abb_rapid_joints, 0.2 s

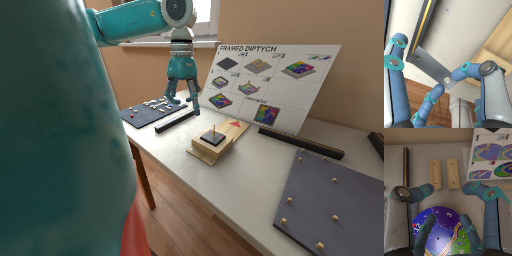R joints 53 56 -34 114 -130 81 -1, 558 -244 1103, 68 14 -72, -34 -81 -48, 57, tips 0 -35 123, 36 0 123, 0 36 123, -36 0 123. L joints 10 75 -10 129 -101 99 43, 306 402 964, -1 0 -100, 100 -3 -1, 19, tips 0 16 111, 75 0 122, 0 -16 111, -76 0 122. Torso joints 501. Base. Head 57 33. Camera 124 75 1115, 46 70 -54, 84 -55 0
T_ROB_R: MoveAbsJ [53.2,55.7,-34.0,114.3,-129.8,81.4,-1.4], vmax, fine, tool0;
T_ROB_R: g_MoveTo 57.5;
T_ROB_R: Set_thumb [0.0,-35.3,123.4];
T_ROB_R: Set_index [35.6,0.0,122.9];
T_ROB_R: Set_middle [0.0,35.6,122.9];
T_ROB_R: Set_ring [-35.6,0.0,122.9];
T_ROB_L: MoveAbsJ [9.9,75.2,-9.9,129.4,-101.2,98.7,42.5], vmax, fine, tool0;
T_ROB_L: g_MoveTo 18.9;
T_ROB_L: Set_thumb [0.0,15.9,111.1];
T_ROB_L: Set_index [74.7,0.0,121.8];
T_ROB_L: Set_middle [0.0,-16.4,110.6];
T_ROB_L: Set_ring [-76.0,0.0,121.9];
Set_torso [501.2];
Set_base [0.0,0.0,0.0];
Set_head [56.9,33.0];

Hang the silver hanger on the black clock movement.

T_ROB_R: g_MoveTo 57.7;
T_ROB_R: Set_thumb [0.0,-35.5,122.5];
T_ROB_R: Set_index [36.0,0.0,123.0];
T_ROB_R: Set_middle [0.0,36.0,123.0];
T_ROB_R: Set_ring [-36.0,0.0,123.0];
T_ROB_L: MoveAbsJ [16.8,75.0,-17.4,130.1,-101.2,97.8,31.6], vmax, fine, tool0;
T_ROB_L: g_MoveTo 4.3;
T_ROB_L: Set_thumb [0.0,6.5,104.7];
T_ROB_L: Set_index [75.1,0.0,122.0];
T_ROB_L: Set_middle [0.0,-1.9,101.4];
T_ROB_L: Set_ring [-75.9,0.0,122.0];
Set_base [-0.1,0.0,0.0];
